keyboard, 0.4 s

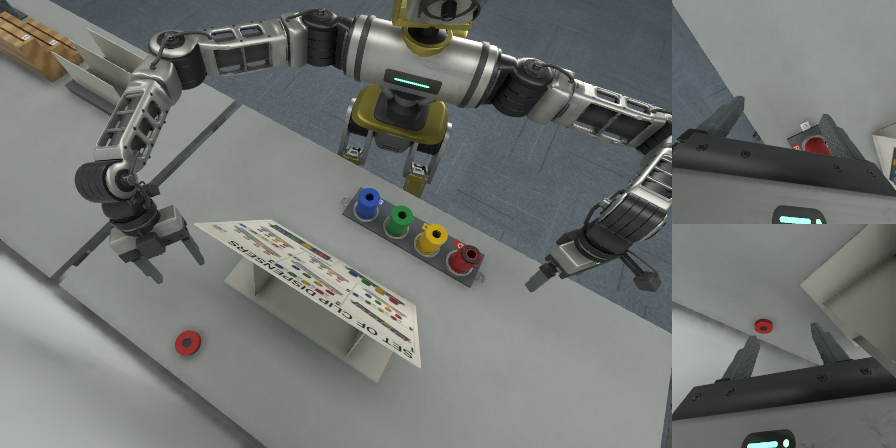R -288 602 169, 20 90 -38, 89 -1 46, 72. L 482 611 160, 7 98 -19, -95 0 -32, 105. Base. Camera 744, 4 91 41, 100 -4 0

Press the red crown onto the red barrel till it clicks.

R> a7 f25 s89 k5 e13 l2
